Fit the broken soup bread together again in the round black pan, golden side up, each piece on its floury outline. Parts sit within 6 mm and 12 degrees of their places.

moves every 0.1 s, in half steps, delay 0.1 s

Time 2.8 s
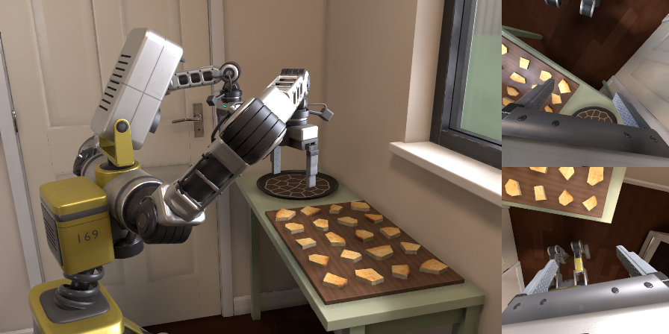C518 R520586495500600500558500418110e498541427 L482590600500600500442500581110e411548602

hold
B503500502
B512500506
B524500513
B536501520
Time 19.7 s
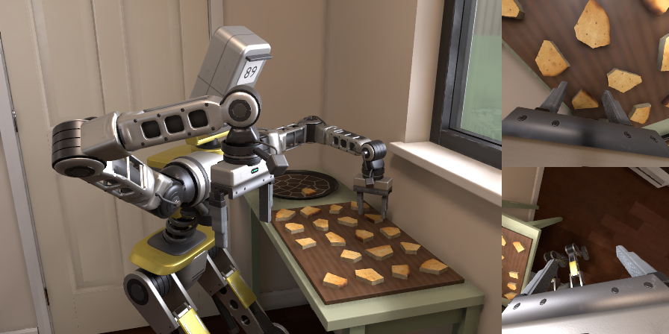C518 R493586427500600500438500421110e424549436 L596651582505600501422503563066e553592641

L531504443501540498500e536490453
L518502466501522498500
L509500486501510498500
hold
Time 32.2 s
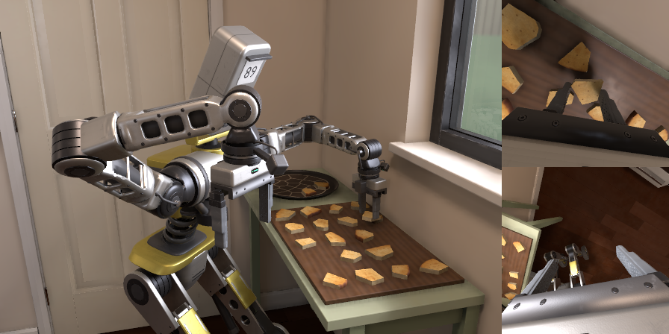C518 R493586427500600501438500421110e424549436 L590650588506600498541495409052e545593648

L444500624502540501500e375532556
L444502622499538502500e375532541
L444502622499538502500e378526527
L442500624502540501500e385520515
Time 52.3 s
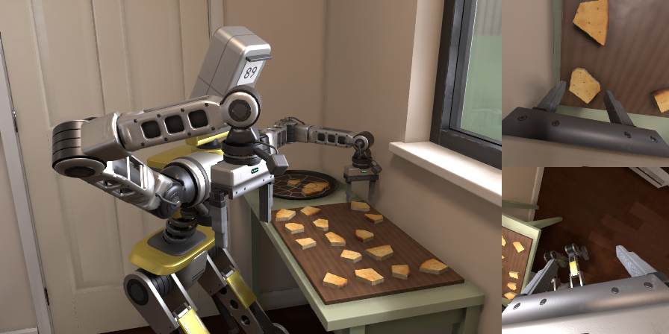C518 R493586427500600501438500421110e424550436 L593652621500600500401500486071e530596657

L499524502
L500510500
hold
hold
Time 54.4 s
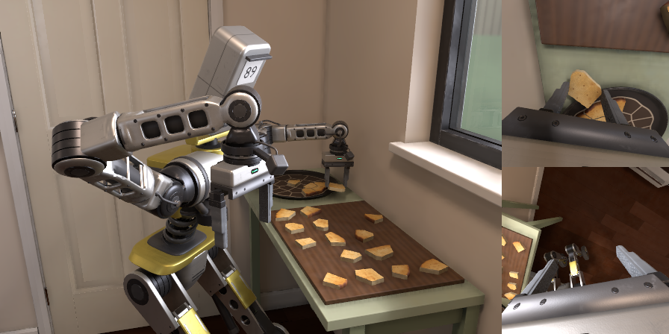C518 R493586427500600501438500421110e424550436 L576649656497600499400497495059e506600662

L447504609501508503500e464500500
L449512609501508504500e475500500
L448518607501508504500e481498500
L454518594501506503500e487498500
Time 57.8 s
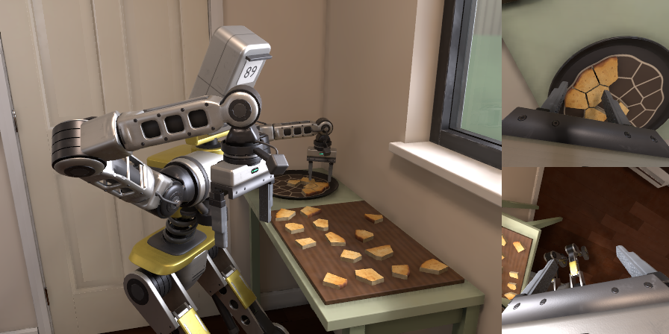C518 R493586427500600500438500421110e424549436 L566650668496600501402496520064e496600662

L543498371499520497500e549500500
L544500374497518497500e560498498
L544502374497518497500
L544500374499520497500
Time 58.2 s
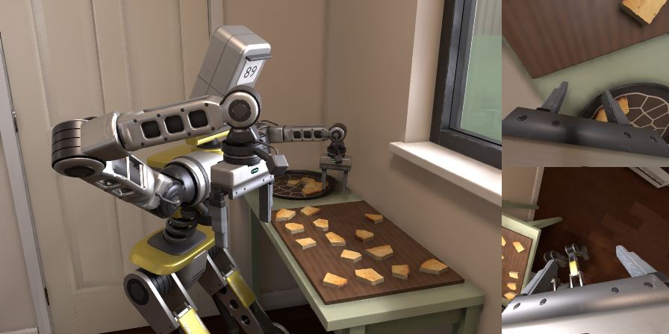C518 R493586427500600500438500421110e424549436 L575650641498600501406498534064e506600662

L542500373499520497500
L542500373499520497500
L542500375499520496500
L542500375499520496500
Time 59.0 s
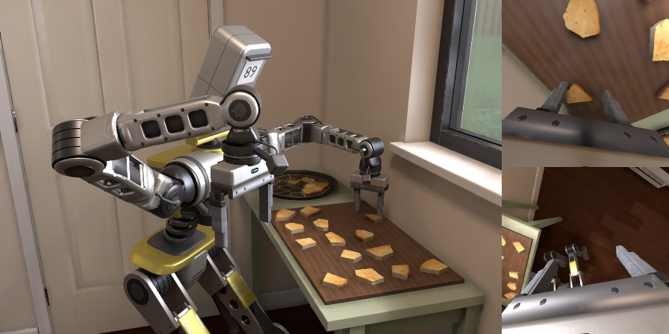C518 R493586427500600500438500421110e424549436 L593650587502600501419501559064e547592647

L542500373499520496500e580476405
L544498375501520496500e572482396
L542500375501520496500e562488390
L542500373499520496500e554496381
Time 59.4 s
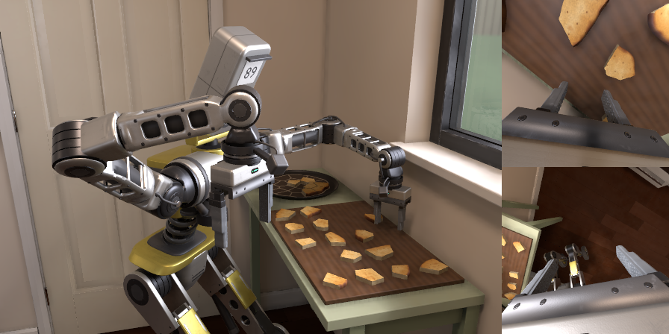C518 R493586427500600500438500421110e424550436 L602649560505600501429502570064e564588626

L544500374499520496500e542500379
L542504373501520496500e532504371
L541510377501518496500e518504369
L536512392501516496500e506506381
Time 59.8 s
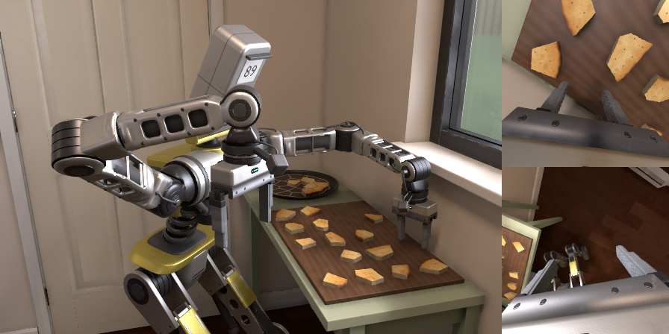C518 R493586427500600500438500421110e424549435 L611650533507600501440503580064e574588600

L532508414499514496500e498510404
L522502442499510497500e496512433
L514502467e494506462
L507502487500502500500
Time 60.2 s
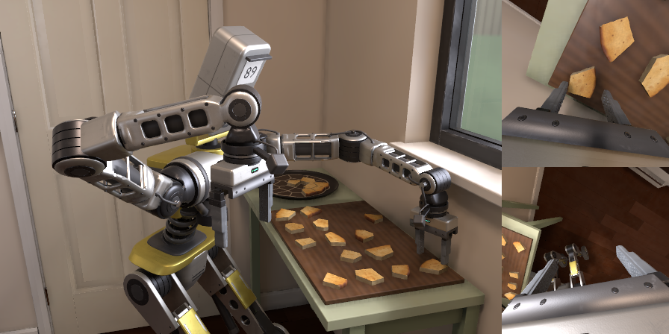C518 R493586427500600500438500421110e424549436 L617652517509600501447504585064e574590578

L503500497
hold
L500500500
L500504500
L500518500
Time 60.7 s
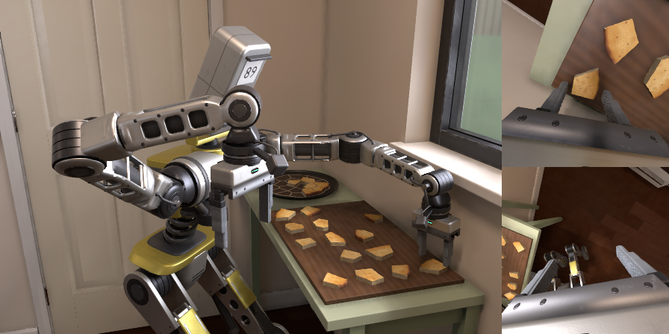C518 R493586427500600501438500421110e424549436 L617652516509600501447504585064e574590576

L500532500
L500528500
hold
L502502501
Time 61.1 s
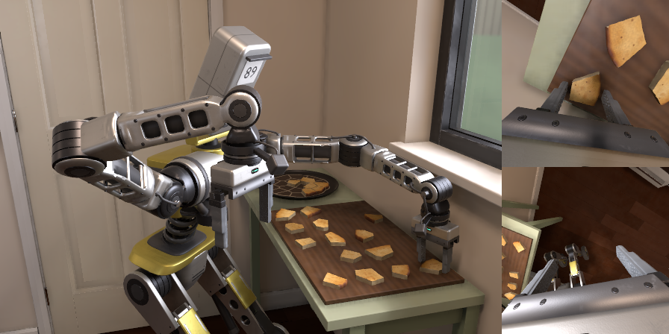C518 R493586427500600501438500421110e424549436 L617657516508600501447504585064e574592575

L502500501501500498486
hold
hold
hold
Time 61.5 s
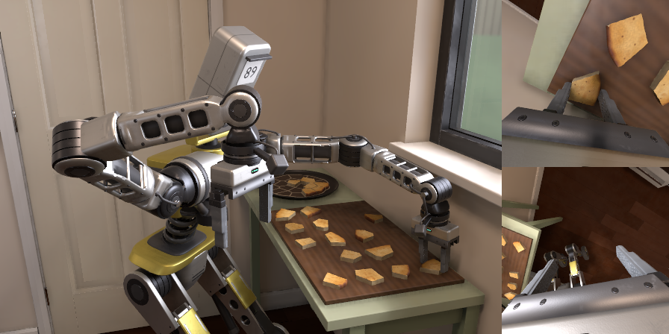C518 R493586427500600501438500421110e424549436 L618657516509600501447504585051e574592575

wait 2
L497482501
L495466507497496501500
L479464529497478501500
L463474557497458503500
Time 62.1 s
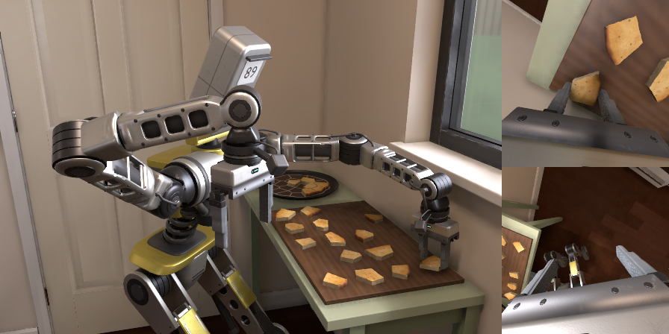C518 R493586427500600501438500421110e424549436 L617653516509600501447504584051e574591577

L447486585494438504500
L436496605492424506500
L432500616494418506500
L433502619494416506500
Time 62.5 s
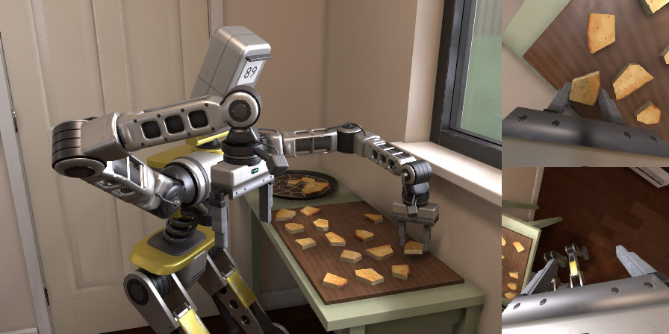C518 R493586427500600501438500421110e424549436 L607650533507600500417506555051e574588598

L437502620495416507500
L439502620497416508500
L442500622497416508500
L446500625497416508500
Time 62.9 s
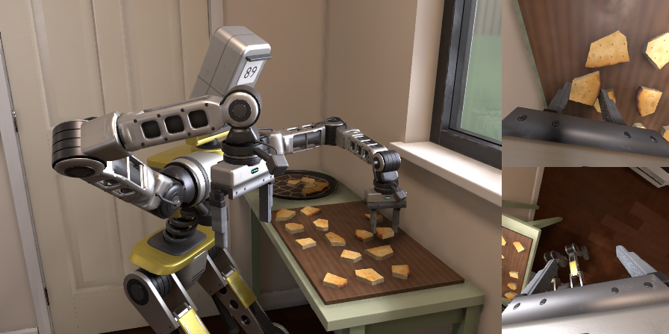C518 R493586427500600501438500421110e424549436 L593650558503600499400503498051e565589625

L451500627497416508500
L454500626499416508500
L458500627499416508500
L461502628501416509500
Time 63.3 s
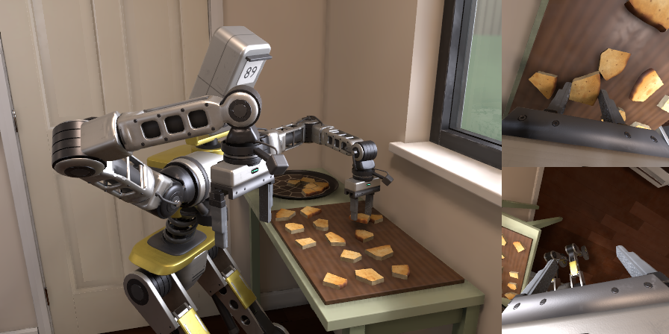C518 R493586427500600501438500421110e424549436 L583650584500600497420498441051e546593647

L465502630501416509500e386528553
L469500631501418509500
L473500631503418510500
L475500631505418510500
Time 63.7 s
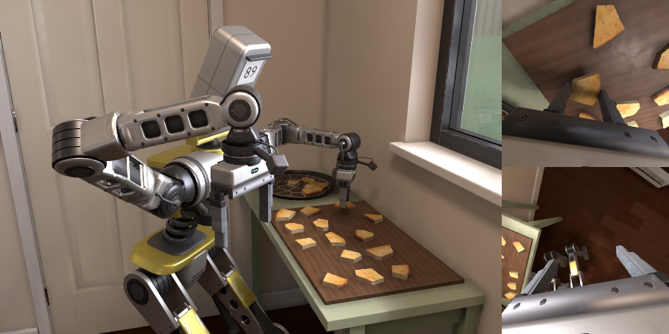C518 R493586427500600501438500421110e424549436 L575650611496600495469494405051e522598660

L480500631505418510500e428512511
L483500632505418510500e447512505
L490500632505418510500e465502503
L492500633507418511500e478482503
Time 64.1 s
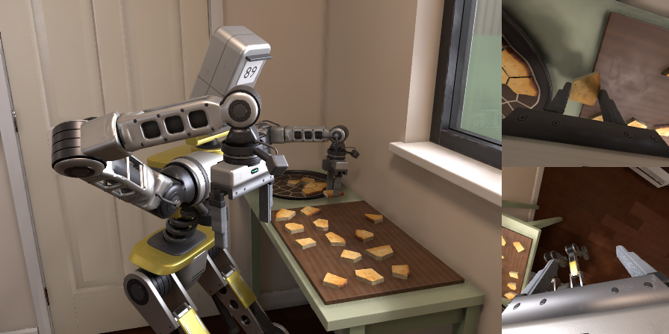C518 R493586427500600501438500421110e424550436 L571650639492599494530497405051e506600662

L495500634509418510500e495472502
L500502633509418510500e516476502
L506510634511420510500e532486499
L509518630511422510500e548494496
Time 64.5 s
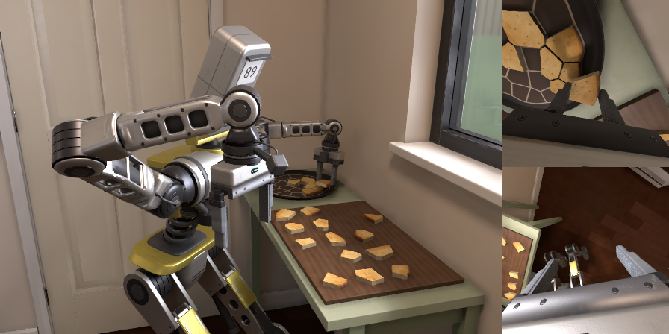C518 R493586427500600501438500421110e424549436 L569650667488599492579505439051e504597663

L509518613509430510500e562500492
L510514593507444509500
L510508561507462505500
L508506537508478503500
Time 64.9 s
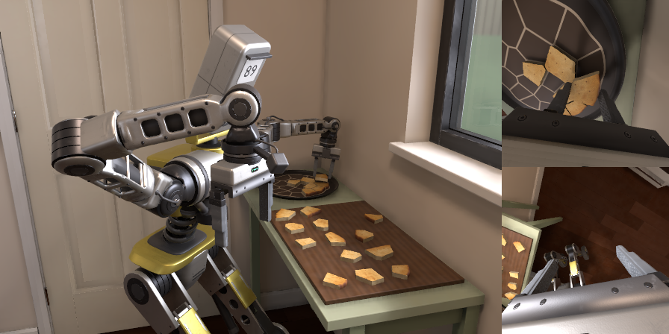C518 R493586427500600500438500421110e424549435 L570653691485598490598514486051e516596661

L507500517
L504500506502498501500
hold
hold
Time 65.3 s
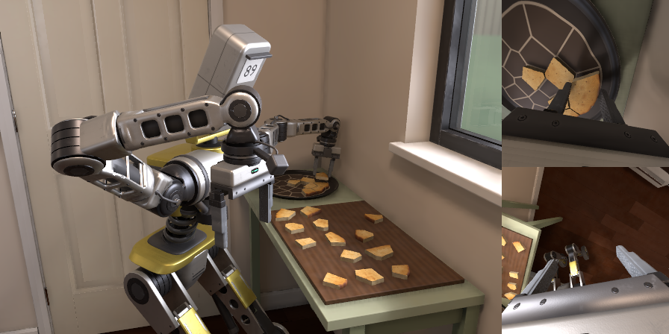C518 R493586427500600501438500421110e424549435 L571654697485598491599515497051e520595660

hold
hold
L500508500500502500500
L500516500
L501520498
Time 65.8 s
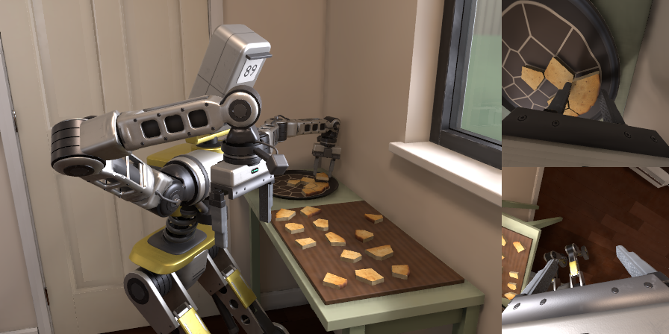C518 R493586427500600501438500421110e424549435 L571654696484598492599515497051e520595660

L501518498
L500512500
L500508500
hold
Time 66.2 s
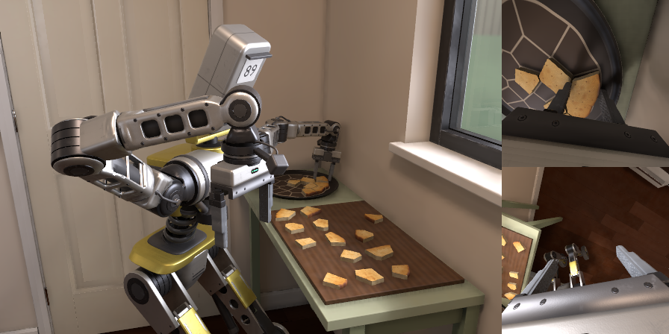C518 R493586427500600501438500421110e424549435 L571658696484598492599515496051e521596660

L500500500500500500504
hold
hold
hold
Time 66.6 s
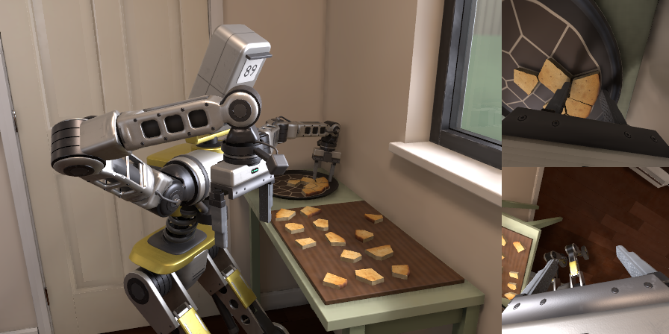C518 R493586427500600501438500421110e424549435 L571658696485598492599515496055e521596660

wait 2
L500486500
L500474494
L504472465
L508478435501502498500e463506510
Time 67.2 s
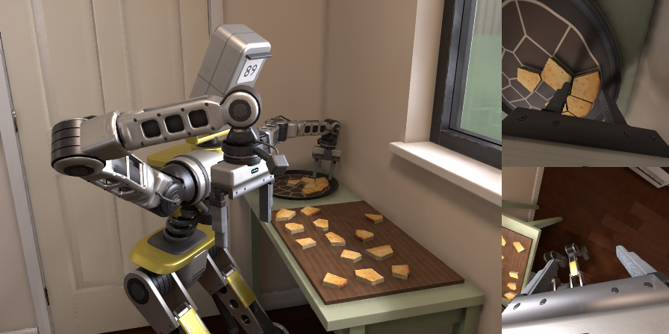C518 R493586427500600501438500421110e424549435 L571656696485598492599515496055e520595660

L513480403501504496500
L516482383501504496500
L515484372501504498500
L516488370499504497500
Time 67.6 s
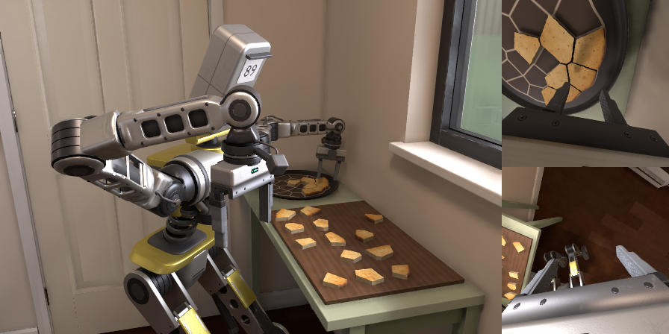C518 R493586427500600500438500421110e424549435 L574651677486599493599513494055e512596662

L517494368499506497500e504506499
L517498368499506497500e518506498
L517500368499504497500e529502495
L517500368499504497500e539500492
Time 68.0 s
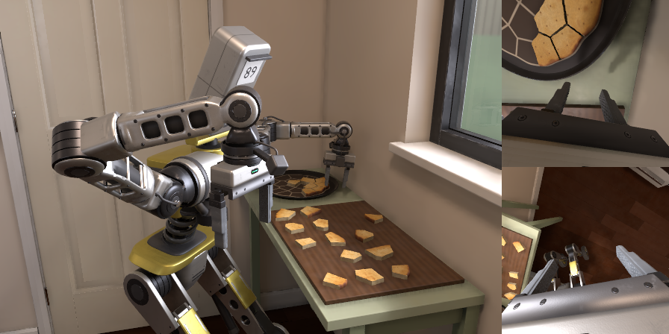C518 R493586427500600501438500421110e424550436 L577650650488599495599511491055e512596662

L517500368499504496500e551500488
L518500371501504496500
L516502370501504498500
L516502370499504497500
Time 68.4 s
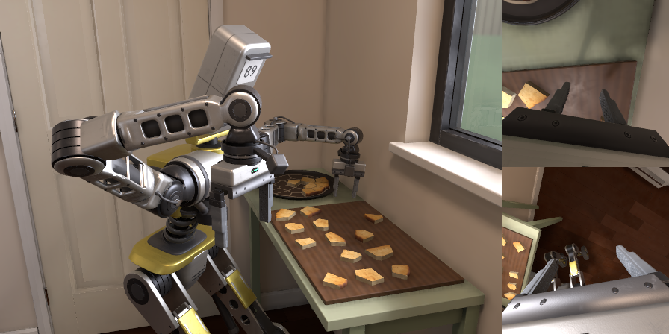C518 R493586427500600500438500421110e424549435 L580649622491600496599508488055e522596659

L516500370499504496500
L515498372501506496500
L515500372
L517500372499504497500
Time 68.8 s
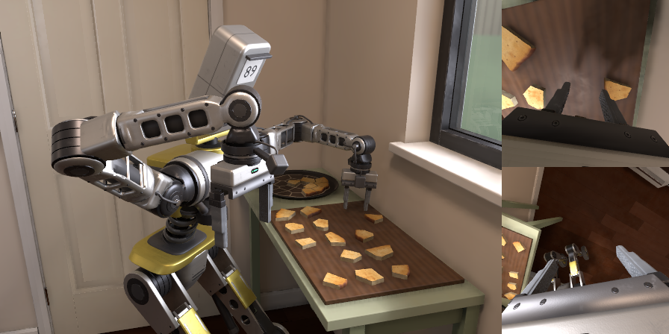C518 R493586427500600500438500421110e424549435 L584650594493600497599506485055e541593651

L518500371499504496500
L516500370501504496500
L516500370501504496500e574488399
L515500372499506496500
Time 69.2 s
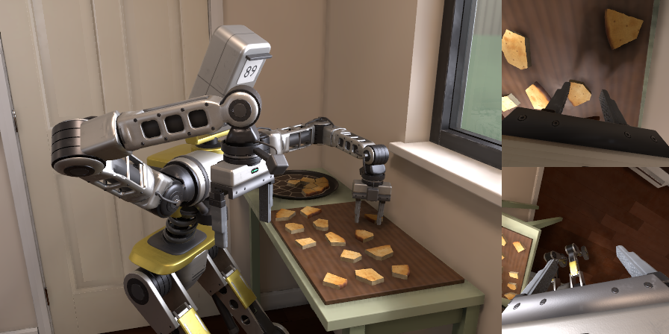C518 R493586427500600500438500421110e424549435 L587650567495600498598505482055e560591633

L517498372499506496500
L516500370501504496500
L516506370501504496500
L515512374501504496500
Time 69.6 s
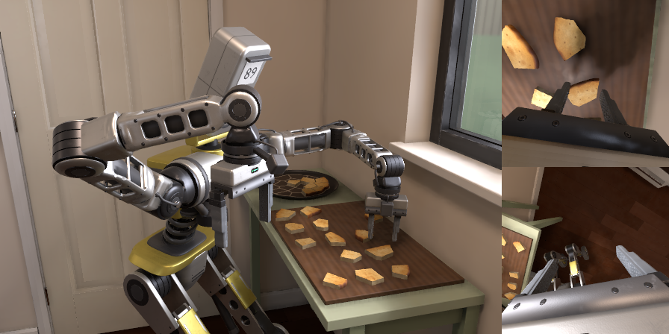C518 R493586427500600500438500421110e424550436 L591650539497600499598502478055e572590609

L513514390499504497500
L512512411499504497500
L509506439
L506502464
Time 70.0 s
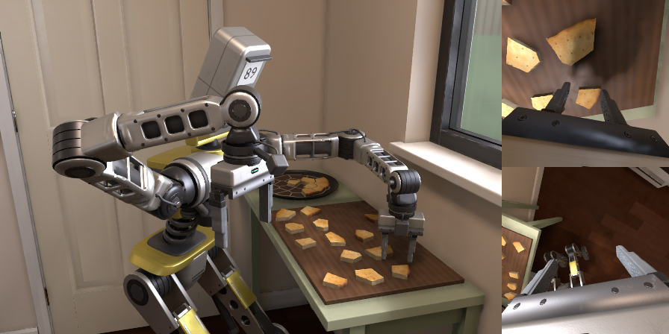C518 R493586427500600500438500421110e424550436 L593652516499600500597501476055e575591585

L503500486
L501500496
hold
hold
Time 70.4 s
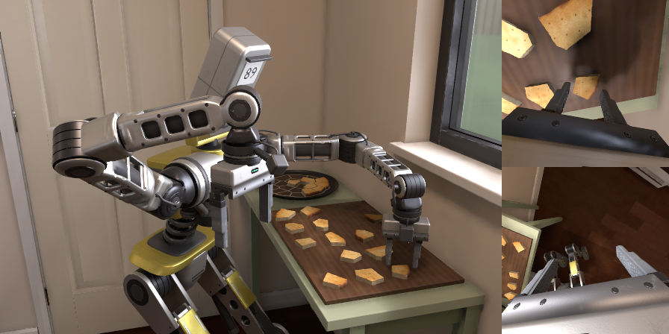C518 R493586427500600500438500421110e424550436 L594652511500600500597500475055e575591580

L500516500
L501532503501500498500
L501528503
L500512500
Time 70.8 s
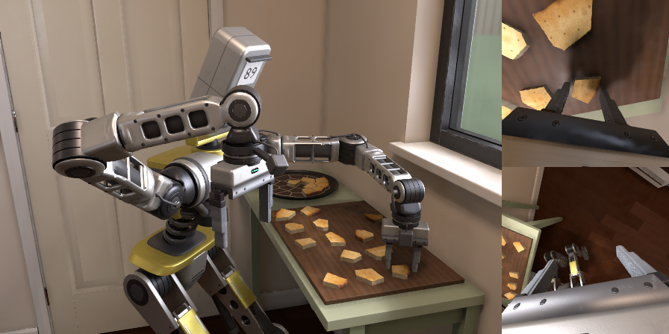C518 R493586427500600501438500421110e424550436 L594657511500600500597500475055e575593580

hold
hold
L500500500500500500487
hold
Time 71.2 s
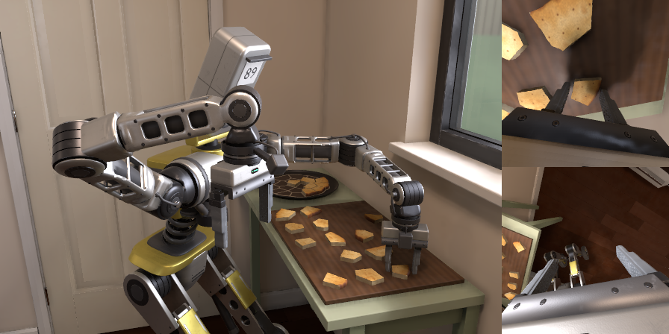C518 R493586427500600501438500421110e424550436 L594657511500600500597500475054e575594580

hold
hold
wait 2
L499482502
L499466508500502500500
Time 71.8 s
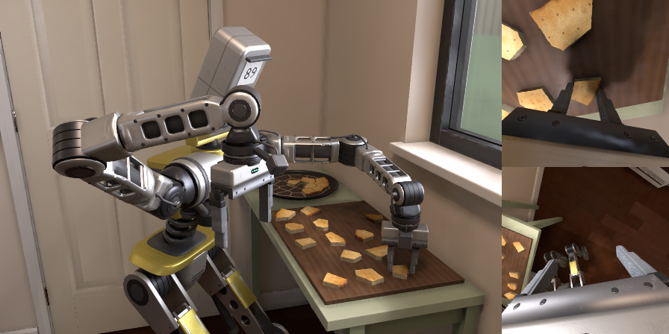C518 R493586427500600501438500421110e424550436 L594657511500600500597500475044e575594580

L497464533500510500500
L492474565500518500500
L486486599500524500500
L481494621500530500500
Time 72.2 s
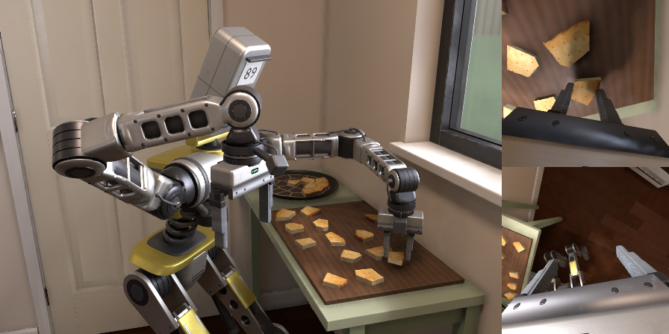C518 R493586427500600501438500421110e424550436 L593650521501600500594499467044e575591588

L478500630502532501500e476496629
L475500631501532503500e463498629
L473500631499534502500e450498624
L469502631500534500500
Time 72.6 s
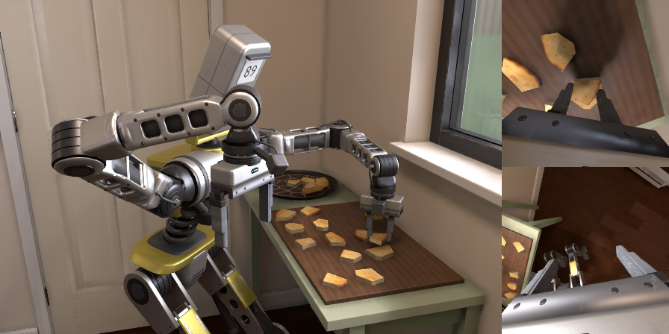C518 R493586427500600501438500421110e424549435 L588650548500600500584499446044e570590614

L468500629502534501500
L465500630502532501500
L463502629502532501500
L459500628502534501500
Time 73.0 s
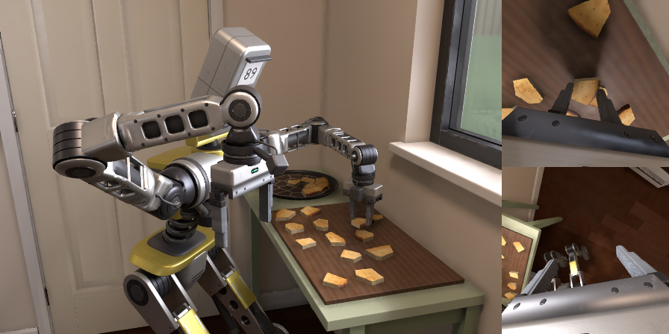C518 R493586427500600501438500421110e424550436 L581650575501600499569499427044e555592639

L458500625502534501500
L456500625500532500500
L454500624500532500500
L450500624502534501500
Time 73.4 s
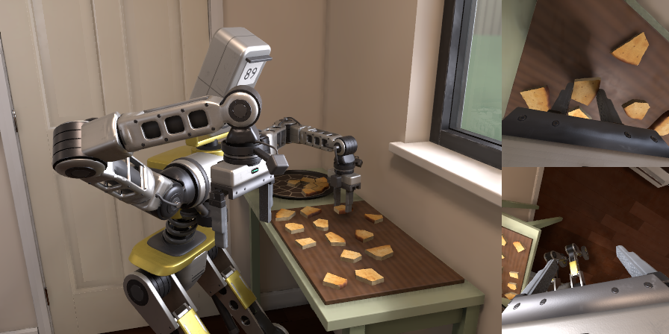C518 R493586427500600501438500421110e424550436 L573650599501600499552499414044e529596657

L449500622502534501500
L447502621502532501500e372510508
L445500621500532500500e379510496
L441502619500534500500e384508487
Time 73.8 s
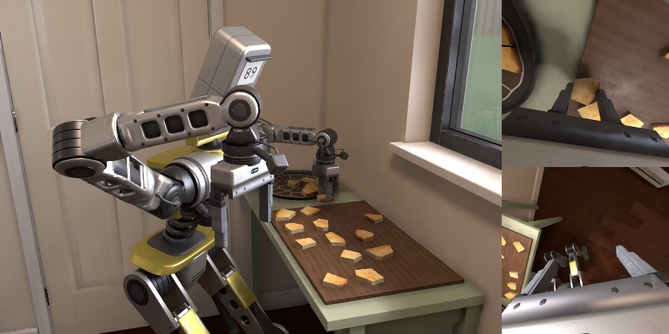C518 R493586427500600501438500421110e424550436 L561650628501600499527499404044e500598663

L439512619502534501500e397504481
L440520610502532501500e412500478
L454518582500524500500e443496482
L472510550500516500500e470490489
